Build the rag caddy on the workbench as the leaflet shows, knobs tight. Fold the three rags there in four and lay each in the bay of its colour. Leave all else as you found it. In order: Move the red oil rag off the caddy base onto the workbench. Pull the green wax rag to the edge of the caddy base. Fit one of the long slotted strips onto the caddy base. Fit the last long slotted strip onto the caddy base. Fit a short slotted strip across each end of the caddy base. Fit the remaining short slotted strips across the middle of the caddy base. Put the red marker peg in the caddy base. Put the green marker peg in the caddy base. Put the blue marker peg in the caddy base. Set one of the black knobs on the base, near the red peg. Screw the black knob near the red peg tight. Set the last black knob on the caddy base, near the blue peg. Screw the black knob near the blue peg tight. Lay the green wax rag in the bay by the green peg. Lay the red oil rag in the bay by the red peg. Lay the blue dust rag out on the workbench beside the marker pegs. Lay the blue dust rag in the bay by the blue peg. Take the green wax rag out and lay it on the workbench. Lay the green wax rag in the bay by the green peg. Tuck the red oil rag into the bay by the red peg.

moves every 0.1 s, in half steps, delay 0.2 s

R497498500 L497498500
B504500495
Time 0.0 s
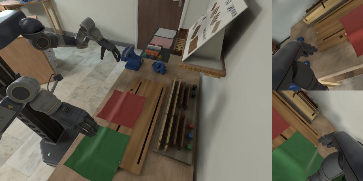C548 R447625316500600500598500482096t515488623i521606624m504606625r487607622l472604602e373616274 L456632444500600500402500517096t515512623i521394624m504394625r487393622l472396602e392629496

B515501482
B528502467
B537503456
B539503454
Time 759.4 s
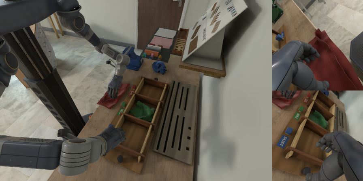C548 R476638302500600500550500587069t515505624i521589625m504589625r487590622l473588609e389586275 L463674405499600500547501588061t515491625i521415625m504415625r488414621l472412609e431631486

L499504501
L497504500
L499506501
L499506501
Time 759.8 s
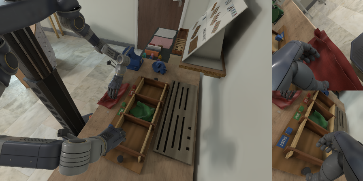C548 R476638302500600500550500587069t515505624i521589625m504589625r487590622l473588609e389586275 L463675405499600498547502588061t515491625i521415625m504415625r488414621l472412609e431632486

L499506501
Lt500500499
hold
hold
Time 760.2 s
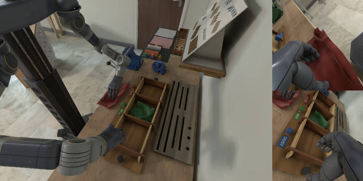C548 R476638302500600500550500587069t515505624i521589625m504589625r487590622l473588609e389586275 L463676405500600499547501588062t515492625i521415625m504415625r488414621l472412609e431632486

R499498501 L497502500500498500500t499500500
L496502496503496500500m501500500
L491504489503494500500
L489504485500492500500t500499500
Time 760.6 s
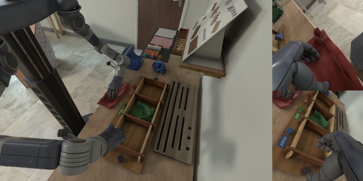C548 R476638302500600500550500587069t515505624i521589625m504589625r487590622l473588609e389586275 L463676405500600500546501589062t515493624i521415625m504416625r488414621l472412609e431632486

L486504482500490500500m500498501
L488504481500490500500t500498501
L486504482500490500500i500498500
L486504482500490500500t501497501m499497501
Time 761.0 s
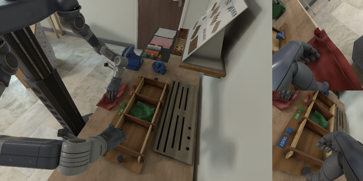C548 R476638302500600500550500587069t515505624i521589625m504589625r487590622l473588609e389586275 L461676401500600499540501592062t514493624i521416625m505416625r488414621l472412609e429634484

L488504481499492501500
L488504481499492501500t501498500i500501500m500499500r500503500l500503500
L488506481500490500500t501494500i500504500m500502500r500507500l500507500
L486506482500490500500t502488500i500507500m500503500
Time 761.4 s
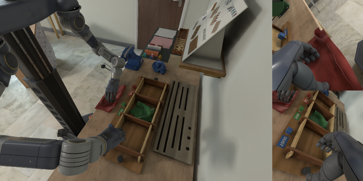C548 R476638302500600500550500587069t515505624i521589625m504589625r487590622l473588609e389586275 L459676397500600499534501594064t514494625i521414625m504415625r488415621l472413609e427635482

L485504481499490501500t502484499i500508500m500503500
L488504481497488500500t502488499m500503500r500503500l500503500
L488504481497488500500i500504500m500504500r500506500l500506500
L486504482499490501500i500503500m500505500r500507500l500507500
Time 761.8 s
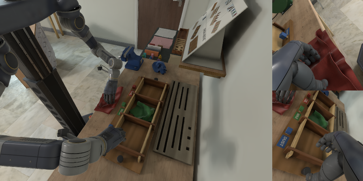C548 R476638302500600500550500587069t515505624i521589625m504589625r487590622l473588609e389586275 L457676393500600499526501597046t515483624i521423625m504420625r488421622l472419609e425636481

L488504481499490501500t500499500r500506500l500506500
L488504481499488501500m500503500r500504500l500504500
L488502481500488500500r500503500l500503500
L486502482499488499500
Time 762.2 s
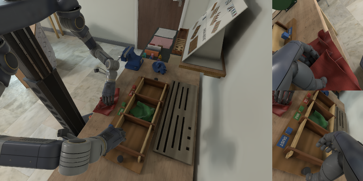C548 R476638302500600500550500587069t515505624i521589625m504589625r487590622l473588609e389586275 L454676389499600499517502598041t514483624i521427625m504425625r488429622l472427609e423638479

L486502482497488500500r500502500
L488504481499488501500m500501500l500501500
L488504481500488500500t501499500
L488504481500488500500
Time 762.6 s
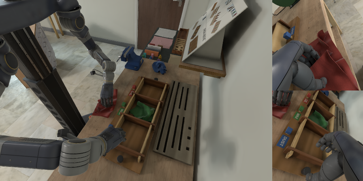C548 R476638302500600500550500587069t515505624i521589625m504589625r487590622l473588609e389586275 L452676384500600498509502600041t514483624i521427625m504427625r488432621l472429609e421639477

L488504481499488501500
L486504482500488500500
L488504484499488499500
L489504488497492500500
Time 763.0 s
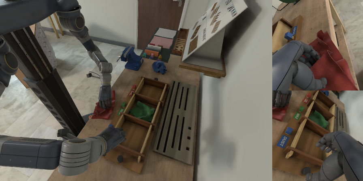C548 R476638302500600500550500587069t515505624i521589625m504589625r487590622l473588609e389586275 L450676380500600499500501600041t514483624i521427625m504427625r488432621l472430609e420640475

L494504495499494501500
L497504497
hold
hold
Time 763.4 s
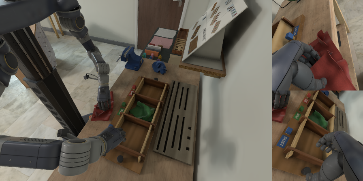C548 R476638302500600500550500587069t515505624i521589625m504589625r487590622l473588609e389586275 L449676378500600498495502600041t513483624i521427625m504427625r488432621l472430609e419640474

hold
Lt502499500
L499504504t502502501i500497501m500496501r500496501l500496501
L498504506t502501501i500496501m500495501r500492500l500492500
L496504507t501510501i500487500m500487500r500487500l500483500
L498506509t501503501i500496500m500496500r500492500l501493499
L499506510t502511500i500490499m500491500r500488500l501491499
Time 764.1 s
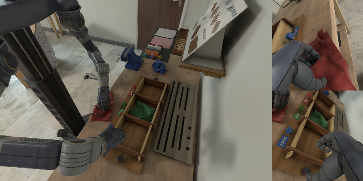C548 R476638302500600500550500587069t515505624i521589625m504589625r487590622l473588609e389586275 L449676378500600498495502600045t514483624i521424626m504423625r488426622l472423610e420640475

L499506510t502508500i500498500m500498500r500495500l500498499
L498506509t502514499i500494500m500494500r500493500l500496499
L498506509t501513499l500497499
L499506510t501511499
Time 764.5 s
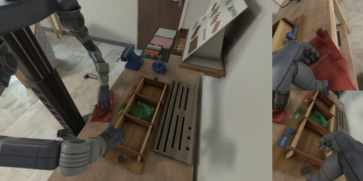C548 R476638302500600500550500587069t515505624i521589625m504589625r487590622l473588609e389586275 L449676379500600498495502600061t515490624i521414626m504415625r488414622l473413610e420639476

Lm500498500
L499502507m500497500
Lt501504500
hold
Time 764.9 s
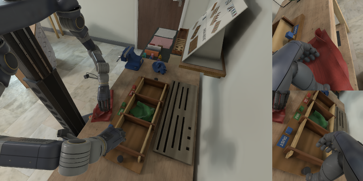C548 R476638302500600500550500587069t515505624i521589625m504589625r487590622l473588609e389586275 L448676380500600498495502600071t515499624i521411626m504412625r488411622l472408608e420639478

Lt500496501m500501500r500505500l500506501
Lt500489501i500503500m500503500
Lt500483501i500506500m500505500
Lt500483500i500506500
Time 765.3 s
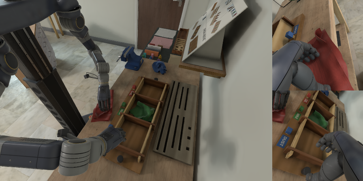C548 R476638302500600500550500587069t515505624i521589625m504589625r487590622l473588609e389586275 L448676381500600498495502600073t516499624i521411626m504411625r488414622l472413609e420639478

L499502501i500504500m500504500r500502500l500501500
L499494501t500495500i500501500m500501500r500501500l501500500
L499482501499500499500t500503500i500498500m500499500r500499500l500498500
L504468504t500510500i500495500m500496500r500495500l500495500
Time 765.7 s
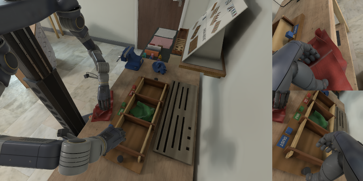C548 R476638302500600500550500587069t515505624i521589625m504589625r487590622l473588609e389586275 L448676381500600499495501600052t515484625i521418626m504416625r488416622l472415609e420639478

L510458509496496499500t500506500i500498500m500499500r500498499l500499500
L519458514493494499500t500505500i500498500m500498500r500498499l500499500
L525462520493494499500t500501500i500500499m500501500r500501500l500501500e490500502
L528466520493492499500
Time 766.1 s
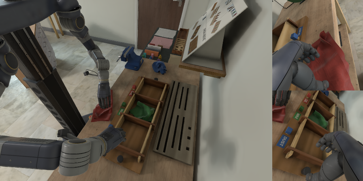C548 R476638302500600500550500587069t515505624i521589625m504589625r487590622l473588609e389586275 L450670381501600497494503600062t515491625i521414626m504414625r488413622l472411609e420639478

L530468521493492499500t500499500i500501500l500501500
L530468521493492499500t500496500i500502501m500501500
L528468520493492499500t500499500r500501500l500501500
L522474517493494499500t500498500i500503500m500501500
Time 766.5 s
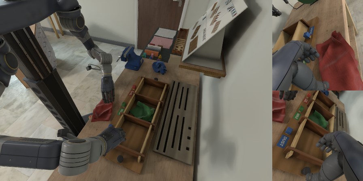C548 R476638302500600500550500587069t515505624i521589625m504589625r487590622l473588609e389586275 L457661386502600491488509599062t515492625i521415625m504415625r488414622l472412609e418638479

L513480512494496500500t500501500i500500499
L506490508i500499500
hold
L499500501
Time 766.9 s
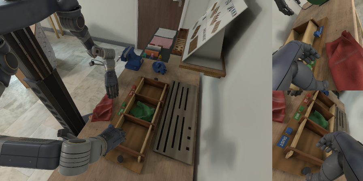C548 R476638302500600500550500587069t515505624i521589625m504589625r487590622l473588609e389586275 L462656388502599486483514598059t515490625i521417625m504416625r488415622l472413609e418638480

hold
hold
hold
B496500500
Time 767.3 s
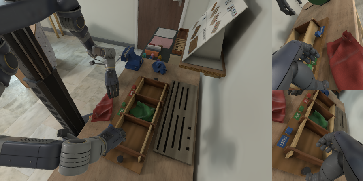C548 R476638302500600500550500587069t515505624i521589625m504589625r487590622l473588609e389586275 L462656388502599486483514598060t515491625i521415626m504416625r488415622l472413609e418638480

B485500500
B470500500
B456500500
B447500499
